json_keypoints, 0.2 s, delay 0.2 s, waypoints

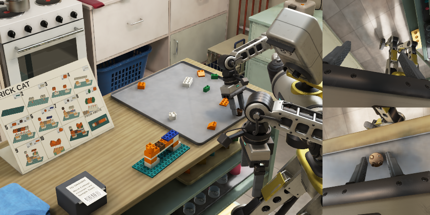R 162 -352 26, -24 27 -93, 75 66 0, 43. L 318 377 283, 0 0 -100, 0 -100 0, 110. Base. Camera 631 1316 1081, -7 -85 -52, -100 9 0
{"right": {"points": [190.1, -384.6, 137.6, 137.9, -372.9, 25.7, 185.5, -331.1, 25.7]}, "left": {"points": [318.4, 377.4, 403.0, 318.5, 312.4, 283.0, 318.5, 442.4, 283.0]}, "base": [0.0, 0.0, 0.000]}

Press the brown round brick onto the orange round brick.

{"right": {"points": [189.7, -384.3, 137.9, 153.0, -359.9, 25.7, 170.6, -344.6, 25.7]}, "left": {"points": [318.9, 377.0, 402.8, 318.9, 312.0, 282.8, 318.9, 442.0, 282.8]}, "base": [-0.6, 0.0, 0.000]}
